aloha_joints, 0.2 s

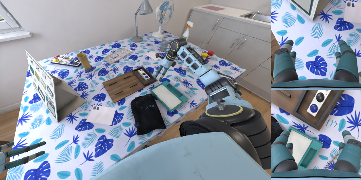R joints 32 61 -17 88 71 -94 59, 506 -433 110, 18 14 -97, 62 -79 0, 112, tips 19 -74 126, 19 74 126, -19 74 126, -19 -74 126. L joints -2 146 -43 140 46 9 149, 351 361 122, 46 -21 -87, -42 -91 0, 112, tips 19 66 131, 19 -66 131, -19 -66 131, -19 66 131. Torso joints 623. Base. Head -26 52. Camera 120 -33 566, 55 -27 -79, -44 -90 0
[-0.027, 2.551, -0.747, 2.446, 0.804, 0.148, 2.607, 1.00, 0.019, 0.066, 0.131, 0.019, -0.066, 0.131, -0.019, -0.066, 0.131, -0.019, 0.066, 0.131, 0.559, 1.065, -0.305, 1.530, 1.238, -1.643, 1.038, 1.00, 0.019, -0.074, 0.126, 0.019, 0.074, 0.126, -0.019, 0.074, 0.126, -0.019, -0.074, 0.126, 0.623, 0.000, 0.000, 0.000, -0.454, 0.909]

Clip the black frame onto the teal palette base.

[-0.027, 2.551, -0.747, 2.445, 0.804, 0.149, 2.607, 1.00, 0.019, 0.066, 0.131, 0.019, -0.066, 0.131, -0.019, -0.066, 0.131, -0.019, 0.066, 0.131, 0.575, 0.984, -0.310, 1.549, 1.149, -1.559, 1.276, 1.00, 0.019, -0.074, 0.126, 0.019, 0.074, 0.126, -0.019, 0.074, 0.126, -0.019, -0.074, 0.126, 0.623, 0.000, 0.000, 0.000, -0.454, 0.909]
